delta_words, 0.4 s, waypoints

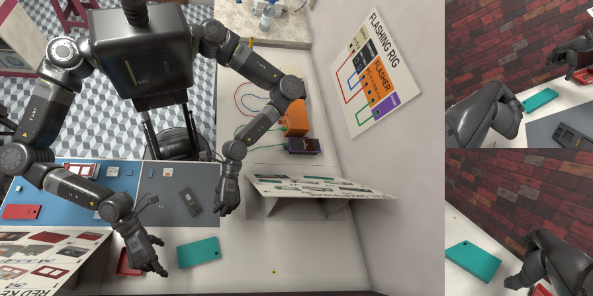R -122 731 -49, 43 85 -30, 30 -45 -84, 57, tips 15 -2 124, 15 95 125, 6 44 74, -10 41 66, -22 39 60. L 42 723 96, -26 85 -46, -11 45 89, 0, tips 21 -44 80, 17 -48 125, 6 -43 74, -10 -41 67, -22 -38 60. Base. Camera 825, 8 90 42, 100 -9 0

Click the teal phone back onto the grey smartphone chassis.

done
